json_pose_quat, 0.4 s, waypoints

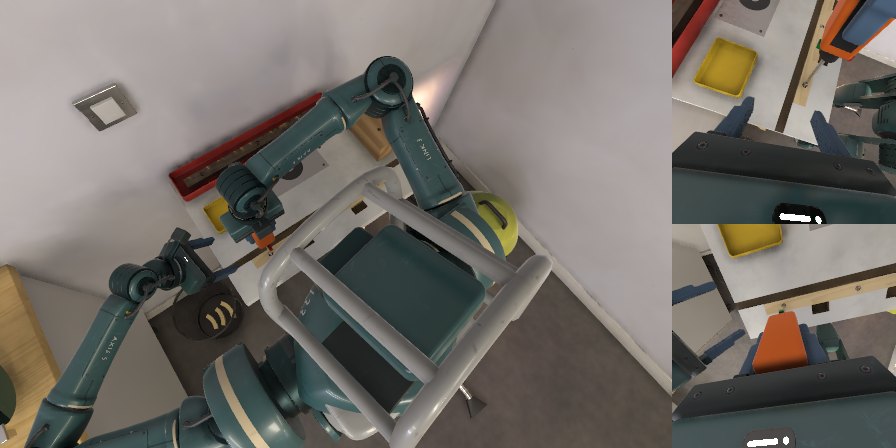R 329 46 165, 0 0 -100, -1 -100 0, 42. L 363 148 93, 8 -66 -74, -99 -12 0, 80. Base. Camera 43 95 884, 27 -25 -93, -60 -80 4
{"right": {"position": [0.329, 0.046, 0.165], "rotation": [0.000, 1.000, -0.006, 0.002], "gripper": 0.042}, "left": {"position": [0.363, 0.148, 0.093], "rotation": [0.237, 0.699, -0.619, 0.268], "gripper": 0.080}, "base": [0.000, 0.000, 0.000]}

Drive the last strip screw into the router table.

{"right": {"position": [0.328, 0.046, 0.156], "gripper": 0.032}, "left": {"position": [0.363, 0.148, 0.092]}}
